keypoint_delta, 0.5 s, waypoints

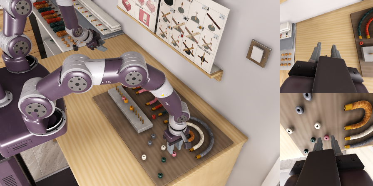R 147 917 660, 0 100 1, 86 0 51, 31. L -201 770 1229, 49 72 49, 30 39 -87, 36. Base. Camera 973, 0 67 74, 100 0 0

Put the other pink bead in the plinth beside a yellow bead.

R502501498502500498502499498 L500500500499500501499500501 B500500500
